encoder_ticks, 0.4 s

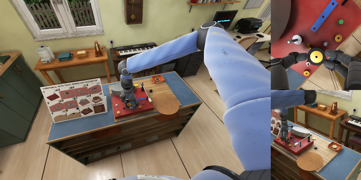R joints 94 21 -116 108 -66 -4 -50, 667 -22 951, 0 -1 -100, -71 -71 0, 46, tips 0 -35 159, 15 34 160, -15 33 160. Torso joints 857. Base. Head -7 46. Camera 138 -14 1674, 69 -8 -72, -12 -99 0
3122,2284,733,3274,1293,2007,1484,46,0,-35,159,15,34,160,-15,33,160,857,0,0,2048,1971,2569

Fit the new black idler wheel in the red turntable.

3113,2282,729,3267,1298,2000,1479,31,0,-32,158,15,31,159,-15,30,159,857,0,0,2048,1971,2569
